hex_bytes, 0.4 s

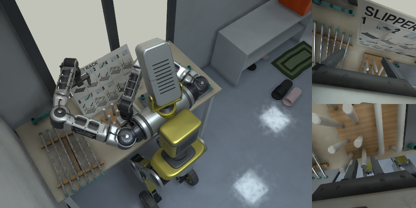R -150 1450 767, 0 100 0, 79 0 61, 38. L -413 1328 929, 0 100 0, 77 0 64, 110. Base. Camera 1573, 0 85 53, 100 0 0

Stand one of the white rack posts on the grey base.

7FF802809800800800FFF800800800800800800000800800800
